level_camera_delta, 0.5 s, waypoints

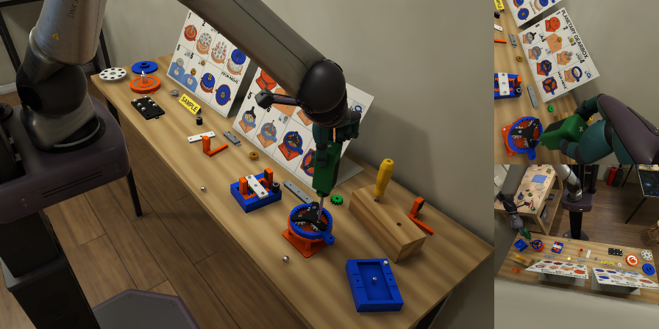R 169 481 610, 17 98 -5, 36 -1 93, 35, tips 26 20 124, 22 71 126, 5 69 125, -10 43 56, -22 42 51. Base. Camera 762, 0 64 77, 100 0 0

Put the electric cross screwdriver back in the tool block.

R500495500501491500485t497531491i499482495m500487495r500499500l501499501 B500500500
